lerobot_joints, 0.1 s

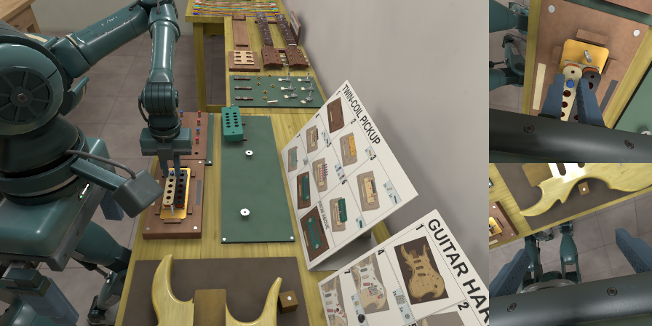R joints 146 48 -112 105 -50 102 -126, 364 -220 1163, 0 0 -100, 0 -100 0, 110. L joints 116 46 -118 131 -82 72 -2, 330 161 913, 0 0 -100, 99 14 0, 17. Torso joints 343. Base. Camera 525 -386 1471, -2 73 -68, 100 7 5
{"right_j1.pos": 145.6, "right_j2.pos": 47.9, "right_j3.pos": -111.6, "right_j4.pos": 104.9, "right_j5.pos": -50.1, "right_j6.pos": 101.9, "right_j7.pos": -125.9, "right_grip.pos": 100, "left_j1.pos": 116.2, "left_j2.pos": 45.7, "left_j3.pos": -117.9, "left_j4.pos": 131.4, "left_j5.pos": -81.7, "left_j6.pos": 72.2, "left_j7.pos": -2.0, "left_grip.pos": 16, "t1.pos": 343.3, "forward.pos": 0.0, "left.pos": 0.0, "turn_left.pos": 0.0}

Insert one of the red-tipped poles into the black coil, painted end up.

{"right_j1.pos": 145.6, "right_j2.pos": 47.9, "right_j3.pos": -111.7, "right_j4.pos": 105.0, "right_j5.pos": -50.2, "right_j6.pos": 101.9, "right_j7.pos": -125.9, "right_grip.pos": 100, "left_j1.pos": 116.4, "left_j2.pos": 45.8, "left_j3.pos": -117.7, "left_j4.pos": 131.4, "left_j5.pos": -81.4, "left_j6.pos": 72.4, "left_j7.pos": -2.0, "left_grip.pos": 20, "t1.pos": 343.3, "forward.pos": -0.1, "left.pos": 0.1, "turn_left.pos": 0.0}
